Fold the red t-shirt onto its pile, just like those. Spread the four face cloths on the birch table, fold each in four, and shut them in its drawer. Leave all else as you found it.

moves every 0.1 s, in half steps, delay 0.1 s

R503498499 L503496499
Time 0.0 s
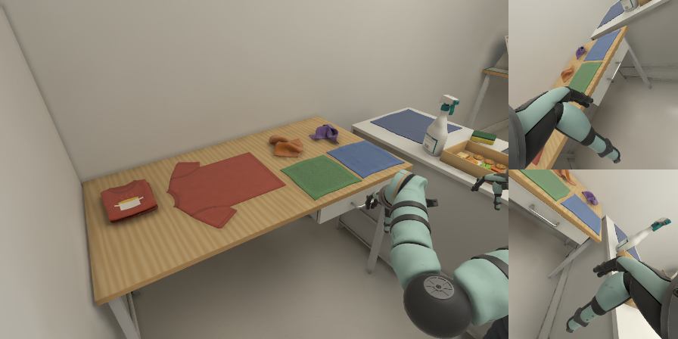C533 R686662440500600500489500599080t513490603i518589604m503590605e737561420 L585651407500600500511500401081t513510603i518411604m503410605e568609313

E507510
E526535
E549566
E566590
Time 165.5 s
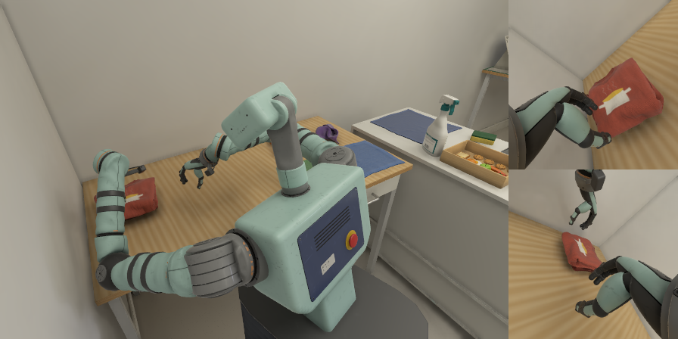C533 R438650455482598501409482536043t512512604i518567605m504567605e524621495 L382650441498600502567503426045t513489604i518432606m503431605e410651365

R430508507488512503500 L492508497499502498500
R432508506486512504500 L492508497499500498500
R435510507487510506500 L491508500
R439510507487510506500 L491508500
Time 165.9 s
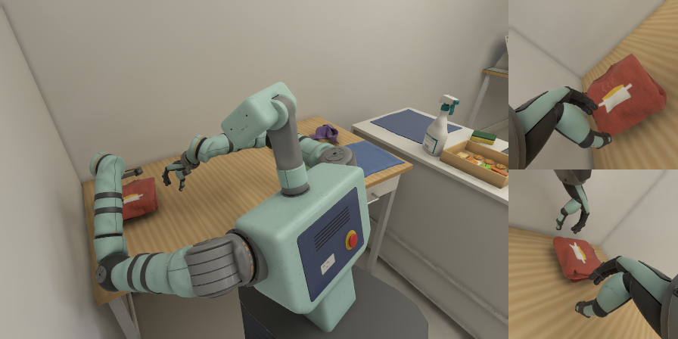C533 R422653456480598493412486546043t512511604i518567605m504568605e514624489 L379653441500600501567501425046t513490604i518432606m503431605e410651364

R443512505486512504500 L493510499500502500500
R448512502488512503500 L493510499
R451514503488510503500 L491512500
R456514505488510503500 L491514500
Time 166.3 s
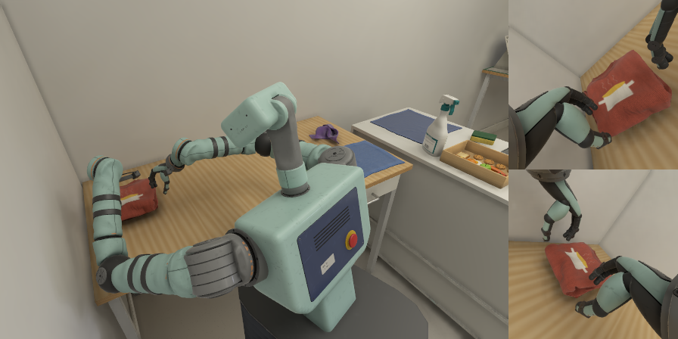C533 R408656457478596485417489554043t513511604i518567605m504568605e506627482 L377656441500600500566500425046t513490604i518432606m503431605e410652364

R461514505489510505500 L493514499
R466514503489510505500 L493514499
R472514502490508502500 L493512499
R477512502492508502500 L496510500
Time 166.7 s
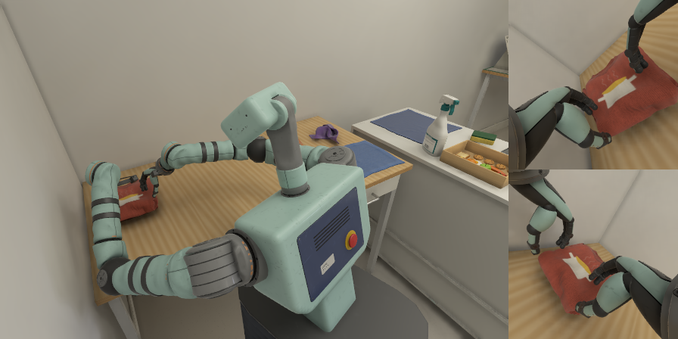C533 R398660458474594479421493561043t513511604i518567605m504568605e500629475 L374660441500600500566500425046t513490604i518432606m503431605e411653363

R481508502493506503500 L496508502
R491502500
L502498499
L504496498
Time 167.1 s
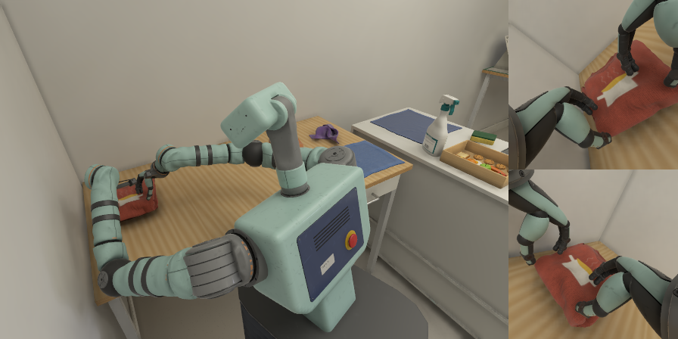C533 R393663458473593475424495564043t513511604i518567605m504568605e497630471 L373663441500600500566500425046t513490604i518432606m503431605e411654363

R504496500500502500500
hold
hold
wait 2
R506496499
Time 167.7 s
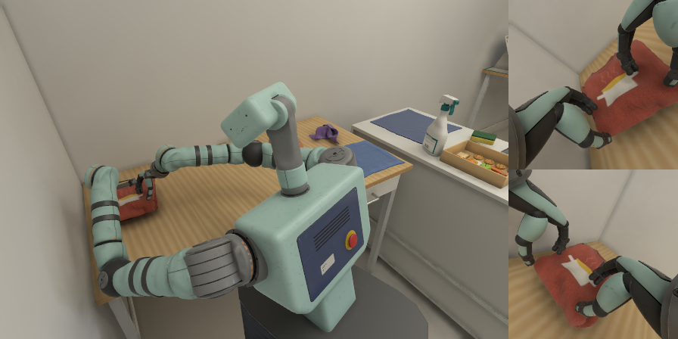C533 R393663459472593475424495565043t513511604i518567605m504568605e497630470 L373663441500600500566500425046t513490604i518432606m503431605e411654363

hold
hold
R504496500
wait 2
R504502500 L504502500
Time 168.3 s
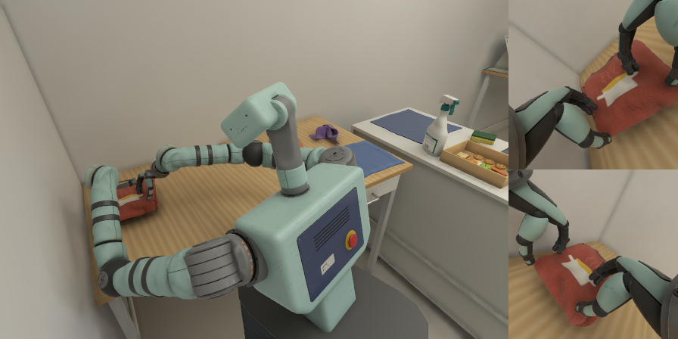C533 R394662458472593475424495565043t513511604i518567605m504568605e497630471 L373663441500600500566500425046t513490604i518432606m503431605e411654363

R505508497 L503508501
R505512497500502500500 L502512499
R505516497 L502516499
R506516495499504503500e499506498 L503516501498500501500
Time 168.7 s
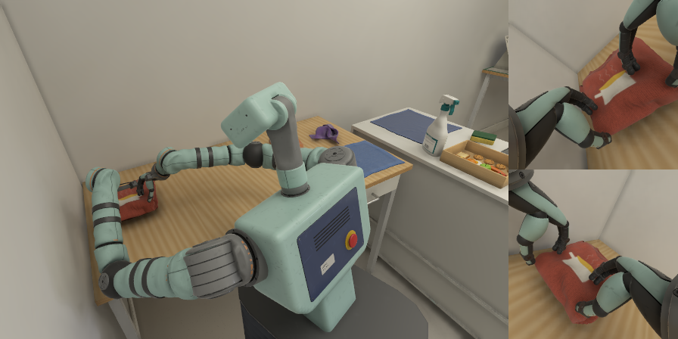C533 R394665458472593475425495566043t513511604i518567605m504568605e497632471 L373665441500600500566500425046t513490604i518432606m503431605e411655362

R506516495 L503516501
R507512497500502500500 L504512500
R505510496 L504510498
R504504498 L502504499
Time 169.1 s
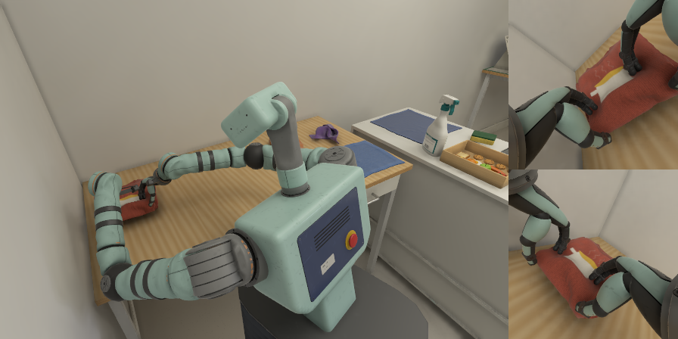C533 R395669457471593476426495567043t513511604i518567605m504568605e498633471 L373669441500600500566500425046t513490604i518432606m503431605e412657362

hold
hold
R504498498 Li499499500
R504500498 L503498501
R502502499 L503500501
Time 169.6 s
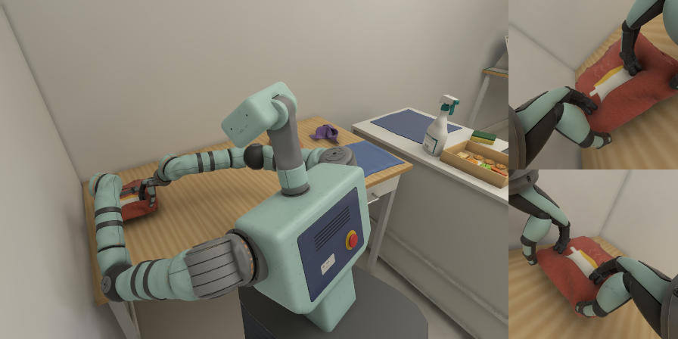C533 R395670457471593476426495567044t513511604i518567605m504568605e498634471 L372670441500600500566500425046t513490604i518432606m503431605e412658362

R502502499
R503502496 L504498498
R501502497m499500500 Li500499499
L502500499
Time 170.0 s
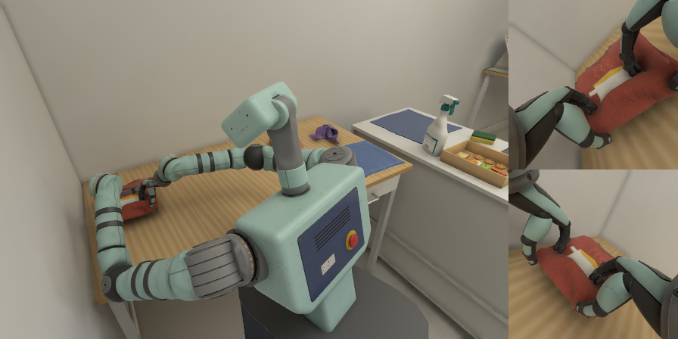C533 R394670457471593476426494567044t513511604i518567605m504568605e498634470 L373670441500600500566500425046t513490604i517431606m503431605e413658362

hold
hold
Rt500502500i500498500m500499501 Lt500498501i500502501m500502500
Rt500505500i500495500m500496501 L501498502t500495500i500505501m500505500
R500502500500500500500 Lt500495500
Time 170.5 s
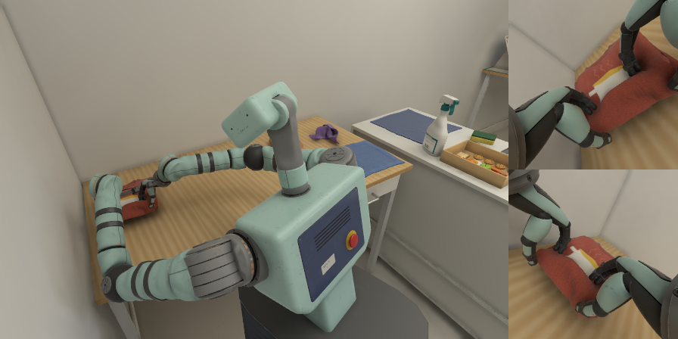C533 R394670457471593476426494567042t513512604i518567605m503567605e497634470 L372671441500600500566500425045t513489605i517432605m503432605e413658362

Rt500505500i500495500m500495500 L501498502501500502500t500495500i500505500m500505500
R500502500t500504500i500495500m500495500 L499498503t500496500i500505500m500505500
R500502500500500500500t500504500i500495500 L499498503t500496500i500506500m500505500
R500500500t500504500i500494500m500496500 L499498503503500501500t500496500m500505500
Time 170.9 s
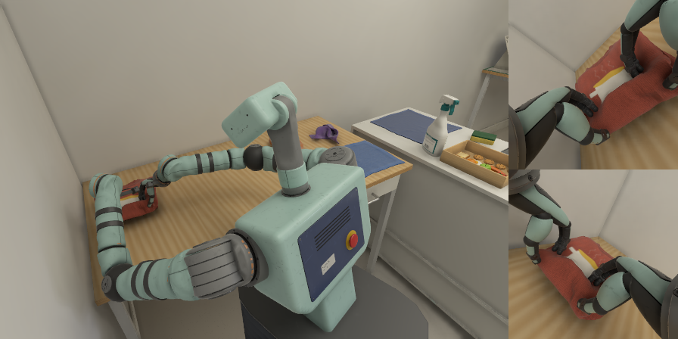C533 R394671458471593477426494567032t513517604i518560605m503564605e497634470 L372671442499600500566501425034t513484605i518436606m503437605e413658362

R501500502498500501500t500504500i500494500m500496501 L501498502t500496500i500506500m500505500
R500502500t500504500i500494500m500496501 L501498502t500496500i500506500m500505500
R500502500501500502500t500504500i500494500m500496501 L499498503t500495500i500506500m500505500
R500502500t500505500i500494500m500495500 L499500503501500502500t500495500i500507500m500505500
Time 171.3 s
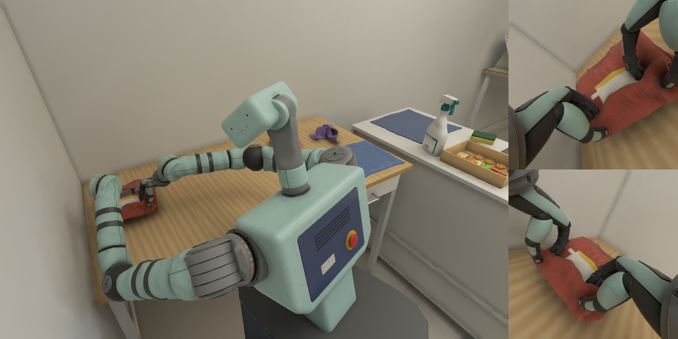C533 R393671458470592477426493567024t513520605i518554606m503561605e497634469 L371671443498600502566502425025t513479605i517442606m503443605e413658362

R501502502t500505500i500494500m500495500 L501500502t500495500i500507500m500505500
R500502500t500505500i500493500m500495500 L501500502t500495500i500508500m500505500
R500502500500500500500t499506499i500493499m500501500 L499502503501500502500t500495500i500509499m500506500
R501502502t499507499i500492499m500501500 L499502503t500495500i500509499m500506500
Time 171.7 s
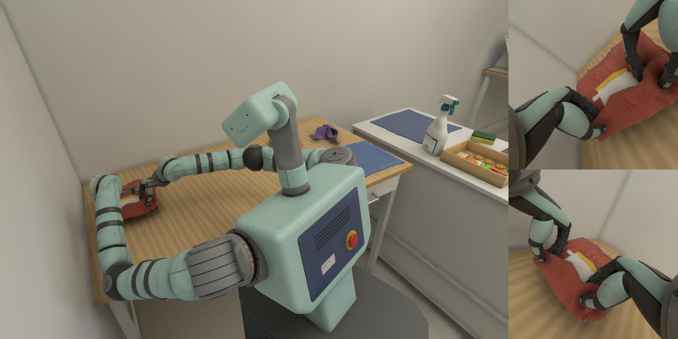C533 R392670459469592478426492567017t513523605i518548606m503557605e497634469 L371671444497600502566504425014t513474605i518447607m503448606e413658362

R499502503500500500500i500492498 L501500502t500494500i500510499m500506500
Rt500502500i500492498 L501500502502500499500t500494500i500509499m500506500
Rt500507499i499493498m500500501 L500502500t500493499i500509498m500507499
R500502500t502521493i498486494m500496499 L500502500t500495499i500505499m500507499
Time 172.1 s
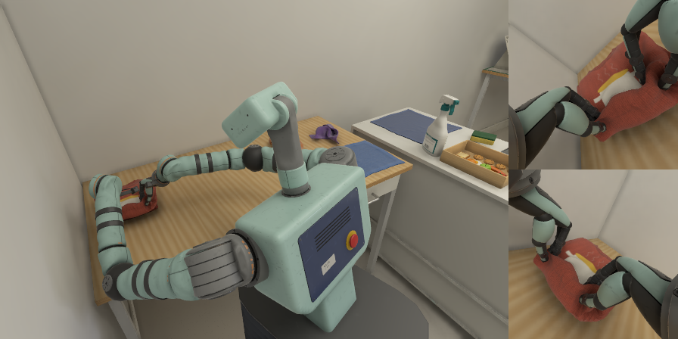C533 R392671459469592478426491567014t513523605i519544606m504556604e497634469 L370671444497600504566505425006t513472606i518454607m503453606e413658363

Rt503533486i497478489m500492498 Lt500496499m500507499
Rt504537481i496475486m500490497 Lt500493498i500504499m500503499
Ri496477487 Lt501481494i499511496m501505497
R503502501i496476486 Lt503469487i497519491m501509494
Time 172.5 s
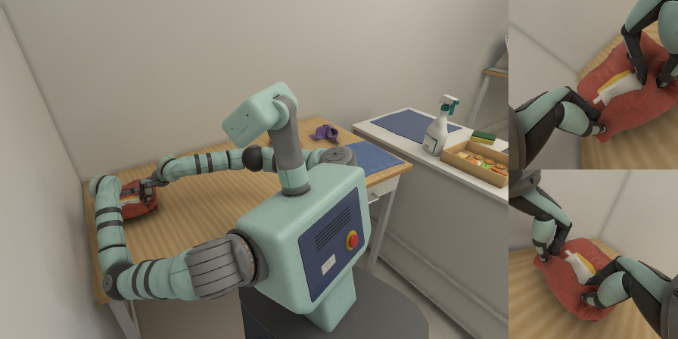C533 R392671459469592478426491567006t513528604i518543606m504551603e496634468 L370671444497600504566505425004t513473606i518456606m503457606e413658363

Ri496475486 Lt505459478i496526486m502513492
Rm500494498
Rt504534482
Ri496474485m500493498
Rt505535482
hold
